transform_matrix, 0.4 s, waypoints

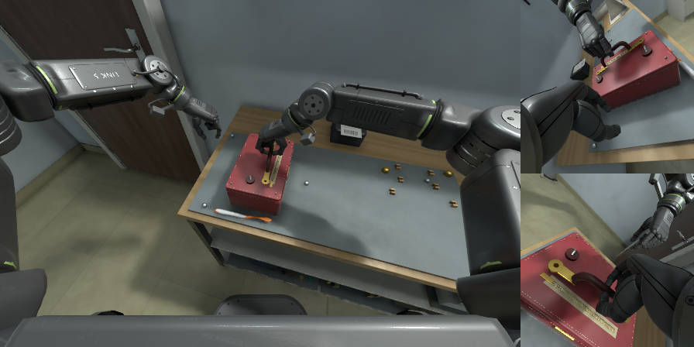R 511 -27 910, 0 0 -100, 22 97 0, 3, tips 15 26 90, 16 47 92, 6 37 56, -9 34 50, -18 34 45. L 575 153 924, 0 0 -100, -9 100 0, 15, tips 13 -20 104, 13 -59 105, 6 -36 62, -8 -34 55, -18 -33 50. Base. Head 0 52. Camera 130 0 1308, 61 0 -79, 0 -100 0
right matrix: -0.975 0.223 0.001 0.511 0.223 0.975 -0.005 -0.027 -0.002 -0.005 -1.000 0.910; gripper: 0.003; thumb: 0.015 0.026 0.090; index: 0.016 0.047 0.092; middle: 0.006 0.037 0.056; ring: -0.009 0.034 0.050; little: -0.018 0.034 0.045
left matrix: -0.996 -0.087 -0.003 0.575 -0.087 0.996 0.000 0.153 0.003 0.000 -1.000 0.924; gripper: 0.015; thumb: 0.013 -0.020 0.104; index: 0.013 -0.059 0.105; middle: 0.006 -0.036 0.062; ring: -0.008 -0.034 0.055; little: -0.018 -0.033 0.050
base: 0.000 0.000 0.000
head: -0.001 0.907

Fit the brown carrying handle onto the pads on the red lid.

right matrix: -0.960 0.281 -0.013 0.513 0.281 0.958 -0.057 -0.016 -0.004 -0.058 -0.998 0.928; gripper: 0.001; thumb: 0.015 0.030 0.089; index: 0.016 0.043 0.090; middle: 0.006 0.037 0.057; ring: -0.008 0.034 0.052
